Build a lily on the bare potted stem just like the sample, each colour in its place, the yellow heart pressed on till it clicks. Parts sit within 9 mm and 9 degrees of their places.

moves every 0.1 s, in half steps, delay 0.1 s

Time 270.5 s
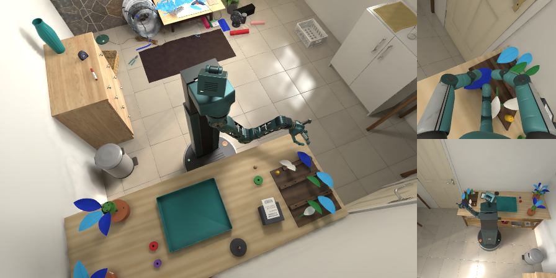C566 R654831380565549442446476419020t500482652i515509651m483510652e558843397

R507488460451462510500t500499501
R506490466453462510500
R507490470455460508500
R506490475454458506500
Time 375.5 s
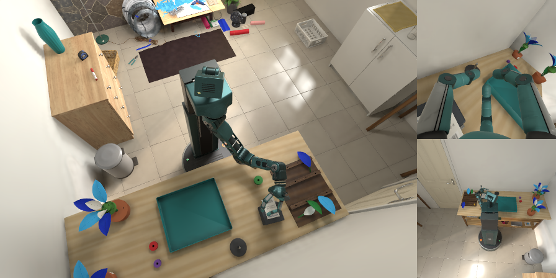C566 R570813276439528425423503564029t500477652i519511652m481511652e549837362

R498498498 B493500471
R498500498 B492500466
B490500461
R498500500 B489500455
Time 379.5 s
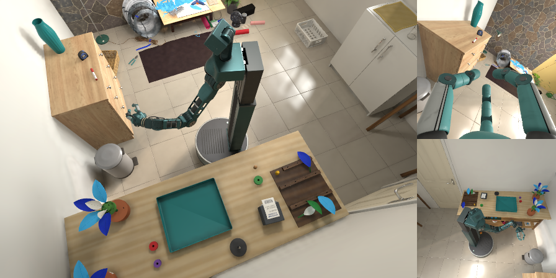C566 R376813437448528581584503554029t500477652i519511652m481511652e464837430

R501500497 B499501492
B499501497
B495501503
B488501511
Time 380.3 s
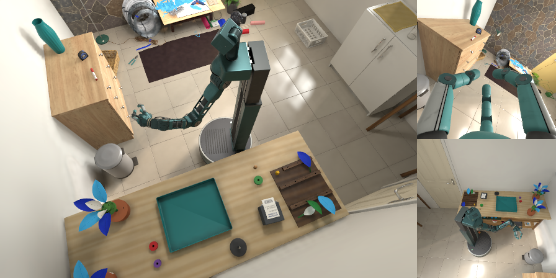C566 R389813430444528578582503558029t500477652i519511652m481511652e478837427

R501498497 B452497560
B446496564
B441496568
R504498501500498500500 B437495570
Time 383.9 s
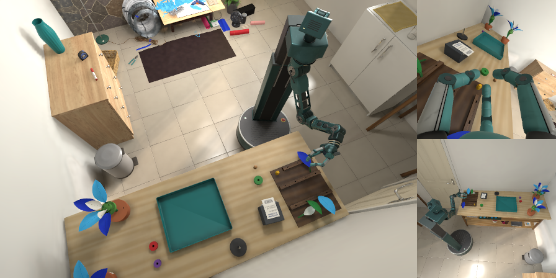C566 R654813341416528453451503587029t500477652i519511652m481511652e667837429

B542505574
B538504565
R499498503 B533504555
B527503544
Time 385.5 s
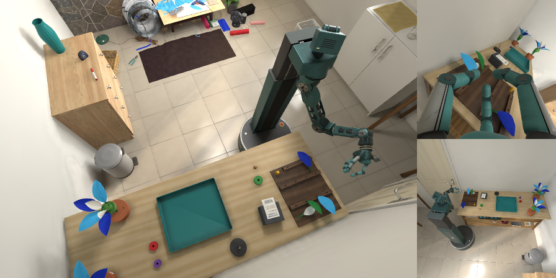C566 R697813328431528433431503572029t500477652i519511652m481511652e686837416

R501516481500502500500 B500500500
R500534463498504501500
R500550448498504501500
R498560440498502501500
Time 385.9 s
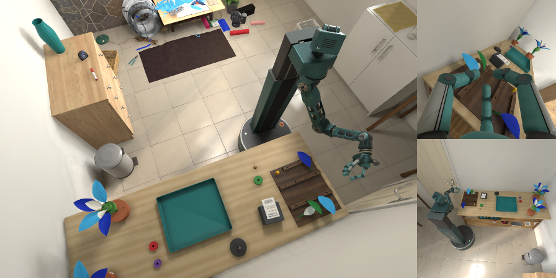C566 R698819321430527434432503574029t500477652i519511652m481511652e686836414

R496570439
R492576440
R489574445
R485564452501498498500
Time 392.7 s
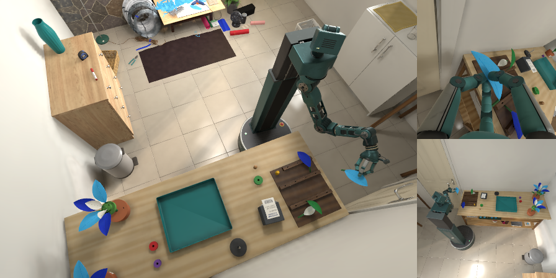C566 R718822326460549423410493543002t500492652i511506653m493504652e688835414

R498500501 B489500475
R496498501 B484500465
B480501456
R496498501 B476501448
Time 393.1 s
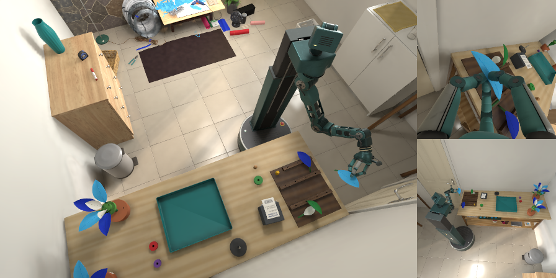C566 R701822326452549427415493552002t500492652i511506653m493504652e681835416

B473501441
B470502435
B468502428
R498498501 B466502425
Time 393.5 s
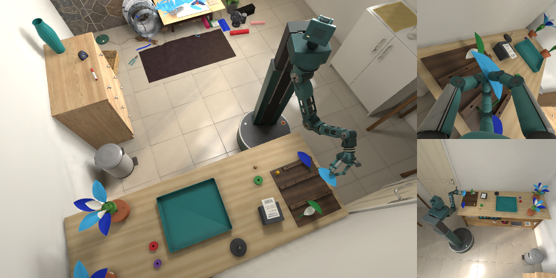C566 R669822329439549438426493567002t500492652i511506653m493504652e666835422

B465503422
R500500500 B464503418
B464503419
B464503422
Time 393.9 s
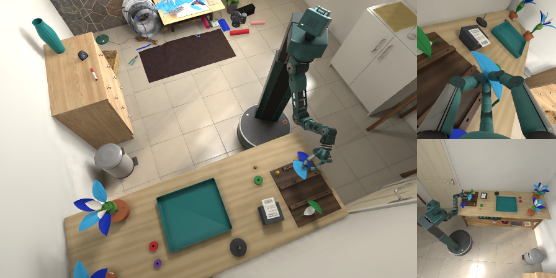C566 R631822342426549454445493583002t500492652i511506653m493504652e651835432

B466503424
B468502428
B470502433
B472502438
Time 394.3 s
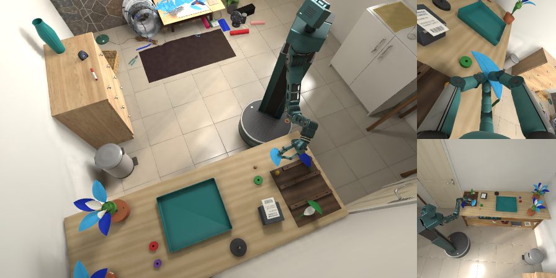C566 R600822362418549472464493593002t500492652i511506653m493504652e640835445

B475502444
B479501454
R503500499 B484501464
B488501472
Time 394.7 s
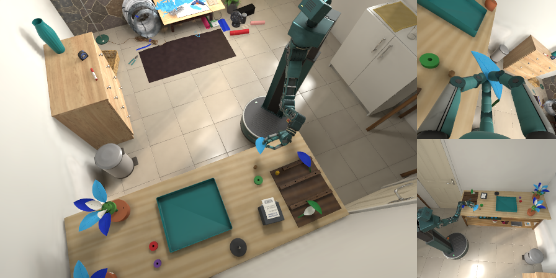C566 R584822378414549484478494597002t500492652i511506653m493504652e634835455

R502502496 B492501481
B497501491
R501500498 B502501496
B506501495
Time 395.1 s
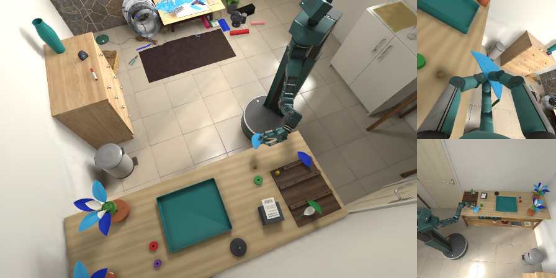C566 R580822382414549486481493598002t500492652i511506653m493504652e633835457

B511501491
B516500488
B520500484
B524500481
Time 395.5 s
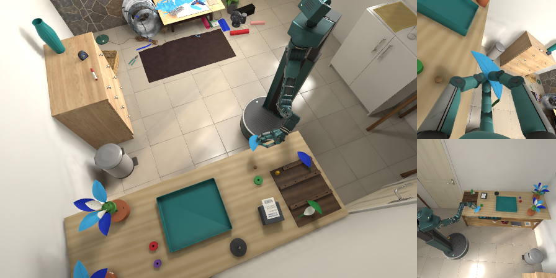C566 R573822378413549488483493598002t500492652i511506653m493504652e627835453

B529500479
B534500476
B538499473
B542499470
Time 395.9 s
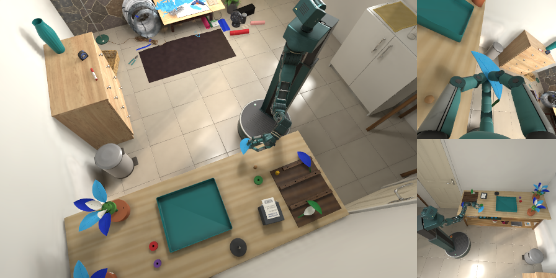C566 R556822372413549493488493599002t500492652i511506653m493504652e614835443

B546498468
B550498467
B553498466
B556498465
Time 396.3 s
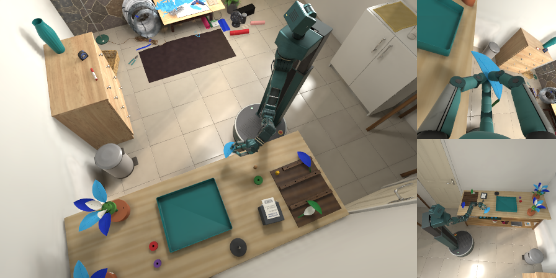C566 R529822365413549501497493600002t500492652i511506653m493504652e593835431

B559497463
R498500502 B562497462
B565497462
B568496461
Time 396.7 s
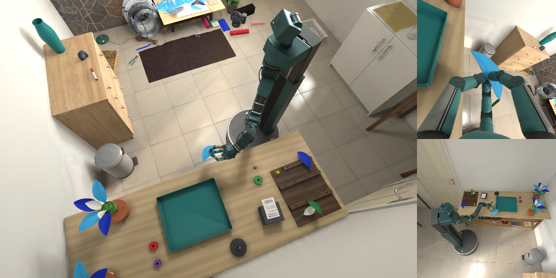C566 R493822360413549510508493599002t500492652i511506653m493504652e565835419

B570496460
B571496461
B573496462
B574496460
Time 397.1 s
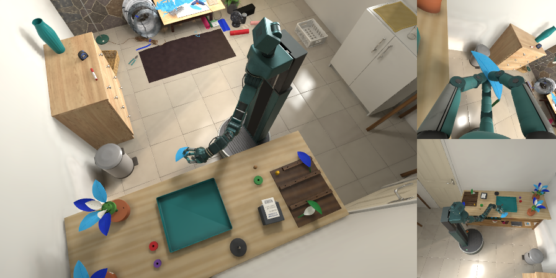C566 R453822359415549521521493598002t500492652i511506653m493504652e531835408

B575496460
B575496460
B576497460
B576497459
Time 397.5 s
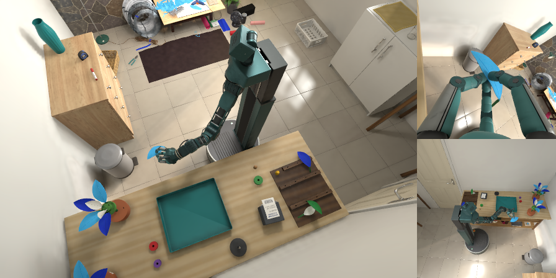C566 R410822362419549532533493594002t500492652i511506653m493504652e494835401

B576496458
B575496457
B574497460
B573497461
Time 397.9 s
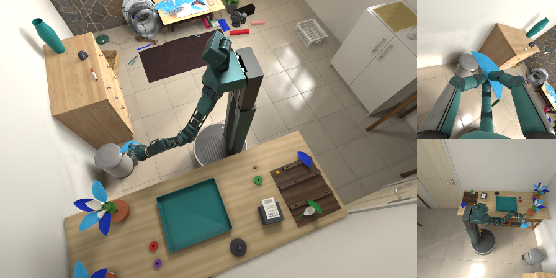C566 R368822371424549542545493589002t500492652i511506653m493504652e456835399

B572497460
B571497460
B569497462
B566497464
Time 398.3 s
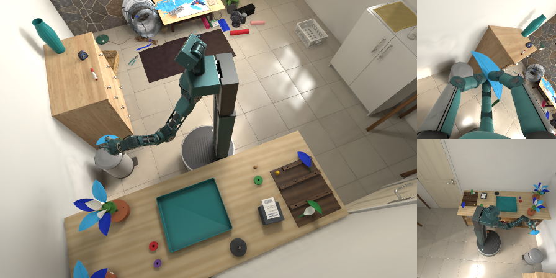C566 R330822385429549551556493583002t500492652i511506653m493504652e421835401

B564497466
B561498468
B558498470
B555498471
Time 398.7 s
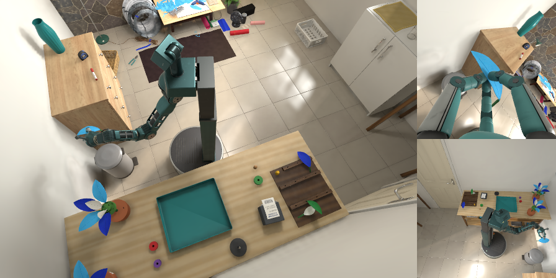C566 R298822400435549558564493577002t500492652i511506653m493504652e391835407

B552498472
B548498476
B544499478
R502498499 B540499481
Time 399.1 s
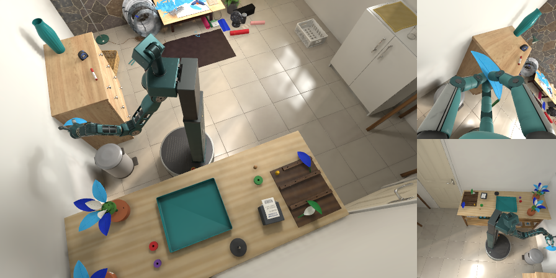C566 R274822416441549564570493571002t500492652i511506653m493504652e367835414

B536499483
R503498498 B532499485
B528500488
B523500491
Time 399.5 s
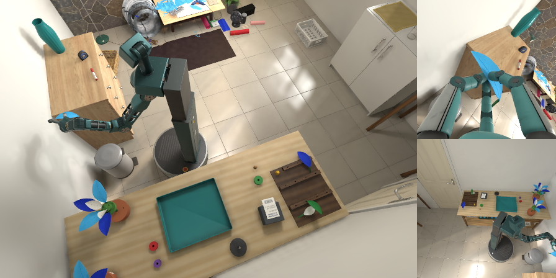C566 R259822426444549567574493567002t500492652i511506653m493504652e352835420

B519500492
B514500493
B510500495
hold
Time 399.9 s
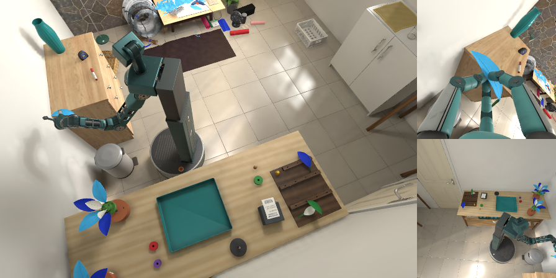C566 R253822430445549568575493565002t500492652i511506653m493504652e345835422

hold
hold
hold
hold
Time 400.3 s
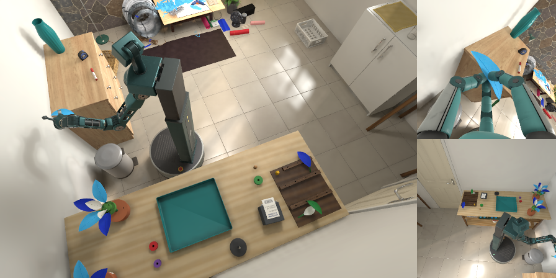C566 R253822430445549568575493565002t500492652i511506653m493504652e345835422

hold
hold
hold
R501498494500498500500
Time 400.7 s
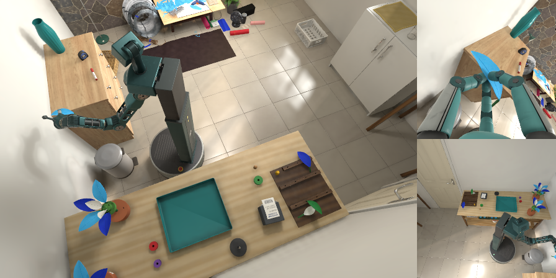C566 R253822431446549568576493565002t500492652i511506653m493504652e345835422

R500492472496490501500
R498486444493482504500
R501478419489474506500
R504472401488468507500
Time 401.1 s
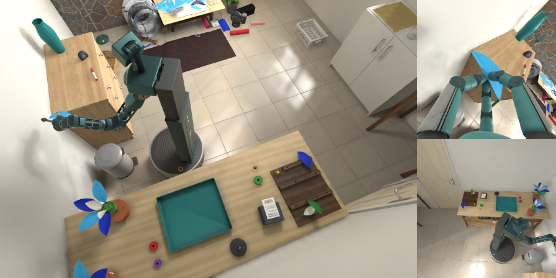C566 R252820420437551559567498574002t500492652i511506653m493504652e345834420

R511466390487464506500
R517462385485462507500
R524460384485462507500
R530460385486462509500
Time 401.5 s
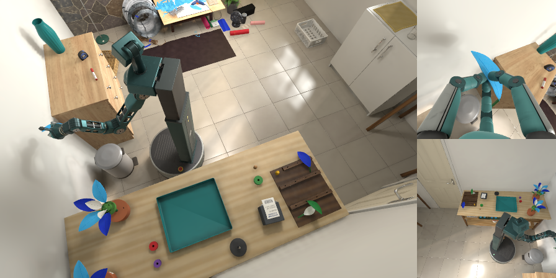C566 R255812394421552534545510589002t500492652i511506653m493504652e347833413

R537456387486460509500
R544456389486460509500
R550454394486462509500
R555454400486462509500
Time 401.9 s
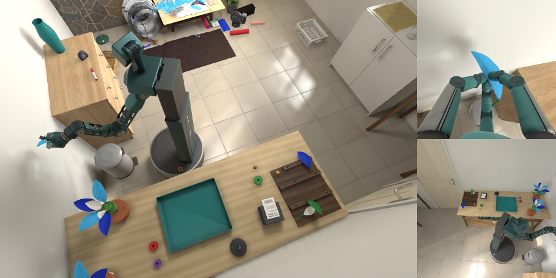C566 R264802369412548505517521596002t500492652i511506653m493504652e349831407

R561452404486462509500
R566450407486462509500
R573450412486462509500
R578450415486462509500
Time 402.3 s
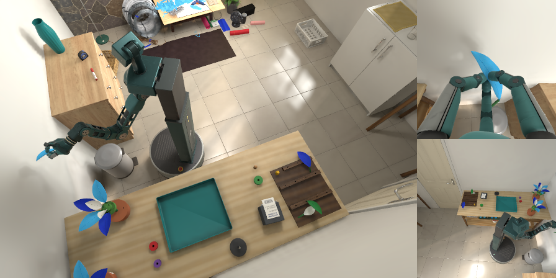C566 R279791348412541475488531594002t500492652i511506653m493504652e352830402

R583450419488462510500
R586452425488462510500
R592454430488462510500
R596454434489462509500
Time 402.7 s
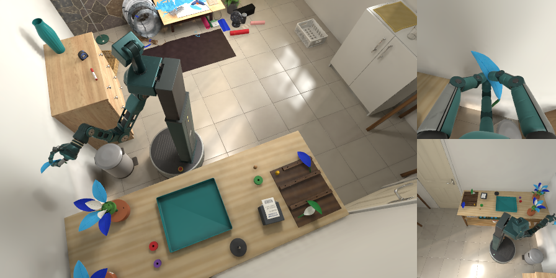C566 R298781331420532448460537584002t500492652i511506653m493504652e356829397

R600456439489462509500
R604458444490462510500
R606464447490460510500
R609468450493460511500
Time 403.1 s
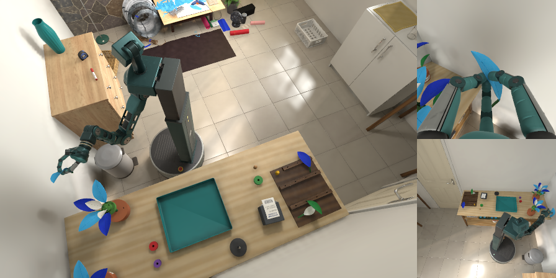C566 R321772318436522426436538566002t500492652i511506653m493504652e360827392

R611472453493460511500
R615478455496460511500
R615488455498458510500
R614498456500458510500
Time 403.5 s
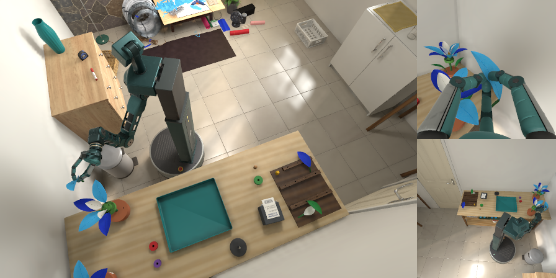C566 R346767307460515410416534543002t500492652i511506653m493504652e366826387

R608516453505460512500
R603532449509462514500
R596552447511462514500
R588564446514460514500
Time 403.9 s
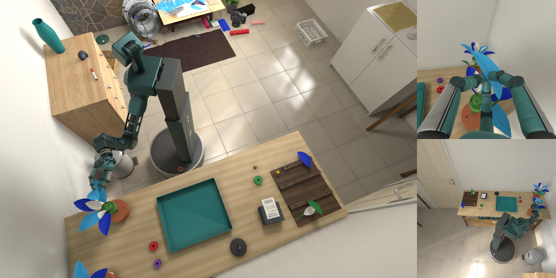C566 R370773296485517403405524519002t500492652i511506653m493504652e373826383

R576572451513460515500
R561572458508460516500
R530564470501466514500
R500550482496472511500
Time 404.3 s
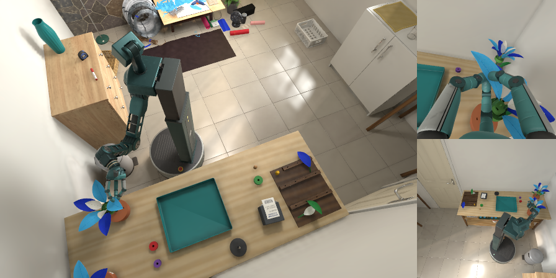C566 R383788287510523403401512492002t500492652i511506653m493504652e375826383

R481538490492480506500
R478528495491486505500
R485528497494492502500
R492526499496496501500
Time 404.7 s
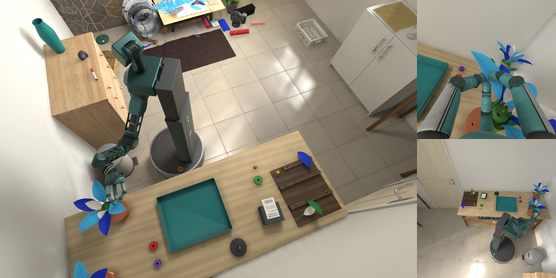C566 R380795285521518404402507480002t500492652i511506653m493504652e372827385

R497518500
hold
R500500500
hold
E501500
E512500
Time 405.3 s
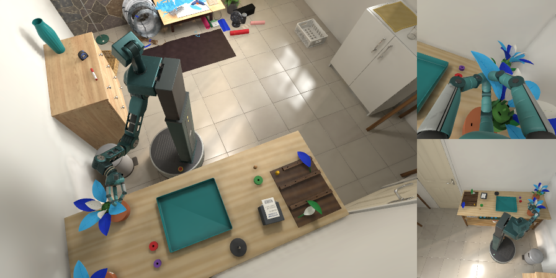C566 R379798285521517404402507480002t500492652i511506653m493504652e372828386

E532500
E559500
E587500
E614500
